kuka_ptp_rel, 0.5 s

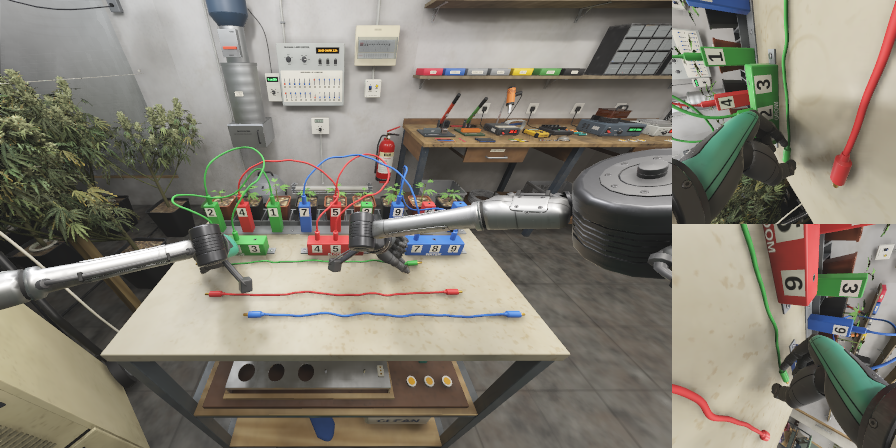R joints 107 20 -122 87 -122 86 -125, 566 -177 20, -13 -71 -69, 98 0 -19, 13, tips 15 28 125, 15 67 126, 7 43 74, -10 41 66, -21 39 60. L joints 87 57 -97 105 31 -75 25, 564 327 20, 9 72 -69, -93 30 19, 12, tips 15 -28 124, 15 -66 125, 7 -44 74, -10 -40 66, -22 -39 60. Torso joints 242. Base. Head 0 28. Camera 148 0 450, 81 0 -58, 0 -100 0

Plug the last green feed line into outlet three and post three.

R: PTP_REL {A1 1.69, A2 0.95, A3 0.60, A4 1.95, A5 0.81, A6 1.18, A7 -0.33}
R: GRIP(11.6)
R: SET_index({index_x 0.9, index_y -1.4, index_z -0.6})
L: PTP_REL {A1 1.29, A2 1.15, A3 1.40, A4 2.01, A5 1.27, A6 -2.25, A7 -0.80}
L: GRIP(12.4)
